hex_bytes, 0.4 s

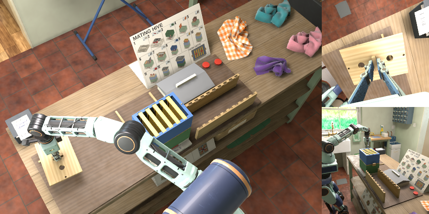R -426 1427 607, 0 100 1, -46 -1 89, 13. Base. Camera 2403, 1 86 51, 100 -2 0

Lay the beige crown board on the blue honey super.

4857584AB8017ECB64FFA800800800
